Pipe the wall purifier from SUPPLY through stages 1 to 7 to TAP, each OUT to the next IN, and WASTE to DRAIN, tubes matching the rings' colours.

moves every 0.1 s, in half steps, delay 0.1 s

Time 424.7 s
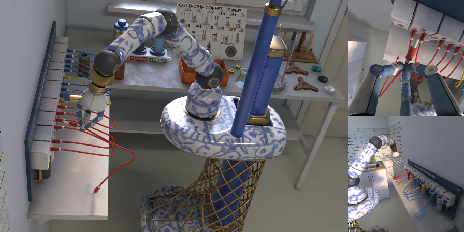C536 R460744549478597497510505599002t500486645i506503642m495503642e516675619

R482574574e494492546
R482574572e493498541
R481572562e487504532
R480570546e480514521
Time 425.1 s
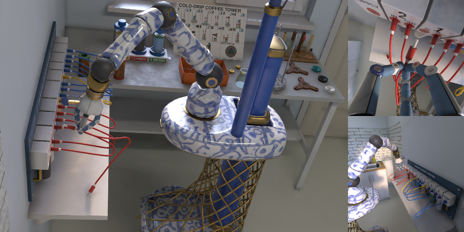C536 R457760564478597497510505599002t500486645i506503642m495503642e515673629

R481560525
R483548508
R488532501
R490522500
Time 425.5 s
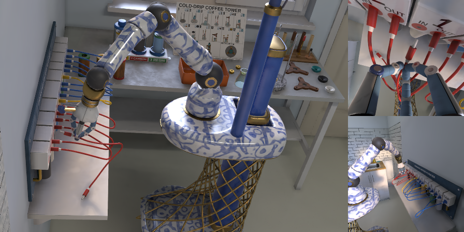C536 R453772569478598497510505599002t500486645i506503642m495503642e510677631

R494510499
R498504499
R500502500
hold
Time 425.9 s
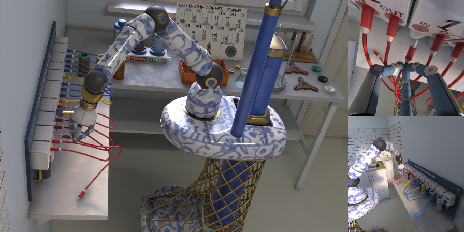C536 R452774568478598497510505599002t500486645i506503642m495503642e509678630

hold
hold
hold
hold
R496492499502500491500
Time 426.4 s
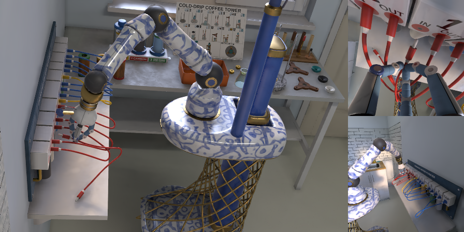C536 R452774569478597497510505599002t500486645i506503642m495503642e509678630

R489484498504500481500
R485482497502500475500
R487484497503500477500
R489490498503500485500
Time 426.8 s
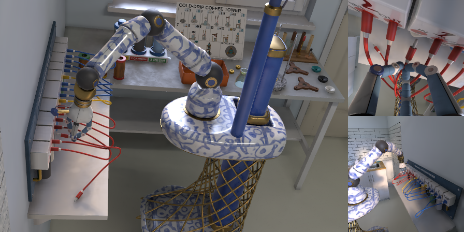C536 R450772568489599499510502599002t500486645i506503642m495503642e505683629

R491496498
R492500500
R492500500
R492500500
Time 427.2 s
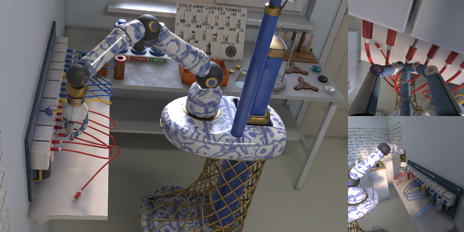C536 R448771568496600500510500599002t500486645i506503642m495503642e502687628

R494498499
hold
hold
hold
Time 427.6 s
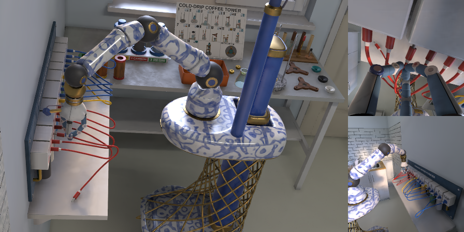C536 R447771568496600500510500599002t500486645i506503642m495503642e502688627

hold
R499492504499498504500t500516492i487493492m513492492
R499486506500496508500t500515493i489494493m511493493
R495488505500494508500t500514493m510494493
R490496500500494508500i490494494m510494494
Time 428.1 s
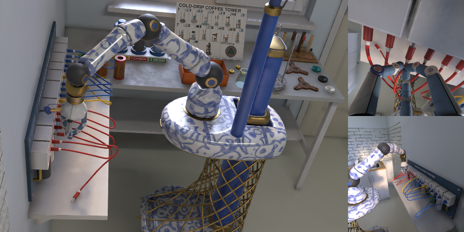C536 R447769568493600500509501600002t500486645i506504642m495503642e503686628

R487500499t500512494m509494494e495504505
R487500499
R487502499i491494494
R491502498
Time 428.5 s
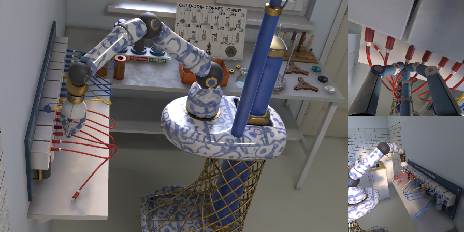C536 R445769568490599499506501600002t500487646i506504642m495504642e503686629

Ri491494495m509494495
hold
hold
hold
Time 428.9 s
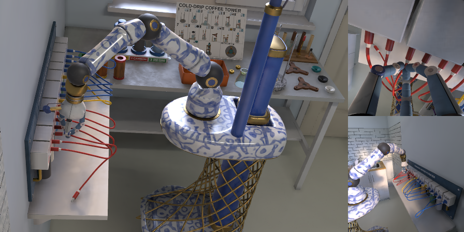C536 R445769568490599500506501600001t500488645i505505643m495504643e502686629

hold
R496500501
R498500500t500507496i496496497m506496496
R500500500t500498499i505501501m496502501
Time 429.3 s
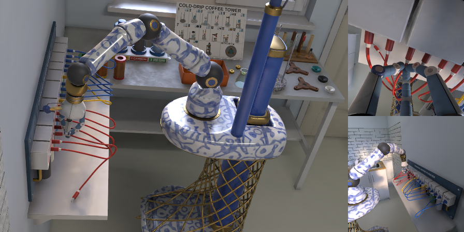C536 R445769568490599499506501600001t500488645i505505643m494504643e502686629

R500500500500500502500t500491501i513506503m487506503
R500500500504492509500t500489502i515507504m486508504
R501502498510482518500t500491502i511506503m486508503
R501500496517474527500m494504501
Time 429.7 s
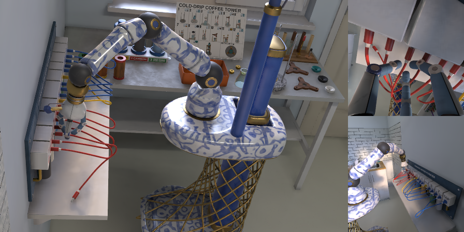C536 R444769568485599501502499600024t500479646i517510646m483510646e503685629

R499500496517470531500t500499500m498501500
R499500496518468533500
R500502498520466532500m501499500
R501502498520466532500
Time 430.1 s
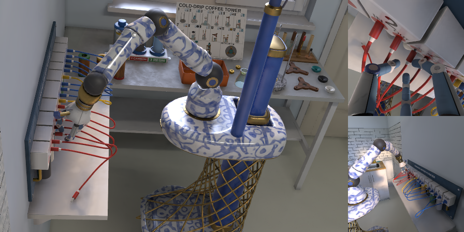C536 R444770568462592508481484597031t500477647i520511647m479512647e509679625

R501502498518468535500
R500502498518468535500e527482482
R499502496520468532500i500499500
R498502499517472529500
